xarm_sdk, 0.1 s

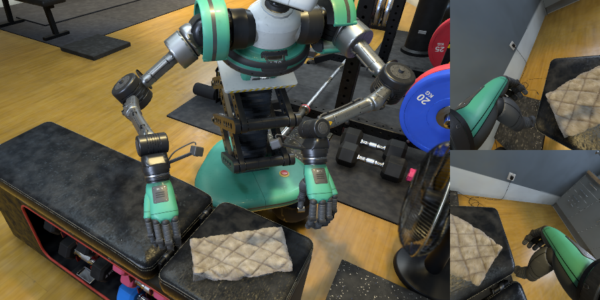R 609 -394 613, 0 7 -100, 100 -3 0, 52, tips 15 13 124, 21 80 126, 4 80 125, -12 81 122, -28 83 109. L 625 -55 613, -2 -8 -100, -100 4 2, 52, tips 15 -13 124, 21 -80 125, 4 -80 126, -13 -81 121, -28 -83 109. Camera 1169 -402 1268, -78 19 -59, 23 97 1
right.set_servo_cartesian([608.7, -393.8, 613.0, -179.9, -3.8, 88.0])
right.set_gripper_position(459)
right.move_thumb(14.9, 13.3, 124.5)
right.move_index(21.1, 80.2, 125.5)
right.move_middle(3.9, 80.0, 125.3)
right.move_ring(-12.5, 81.0, 121.8)
right.move_little(-27.8, 83.0, 109.5)
left.set_servo_cartesian([624.9, -54.9, 612.8, 178.8, -4.4, -92.1])
left.set_gripper_position(458)
left.move_thumb(14.8, -13.3, 124.3)
left.move_index(21.1, -80.4, 125.3)
left.move_middle(3.8, -79.8, 125.7)
left.move_ring(-12.8, -80.7, 121.3)
left.move_little(-27.7, -82.7, 109.1)

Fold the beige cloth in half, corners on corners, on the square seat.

right.set_servo_cartesian([598.7, -360.9, 581.7, -181.1, -3.9, 88.2])
right.set_gripper_position(458)
right.move_thumb(15.0, 13.0, 124.5)
right.move_index(21.0, 79.7, 125.6)
right.move_middle(4.0, 79.7, 125.3)
right.move_ring(-12.4, 81.2, 121.8)
right.move_little(-27.7, 82.5, 109.4)
left.set_servo_cartesian([613.0, -83.4, 581.0, 179.9, -4.0, -92.2])
left.set_gripper_position(462)
left.move_thumb(15.0, -13.5, 124.3)
left.move_index(21.1, -80.0, 125.3)
left.move_middle(3.9, -79.9, 125.7)
left.move_ring(-12.7, -80.2, 121.3)
left.move_little(-27.7, -82.2, 109.0)
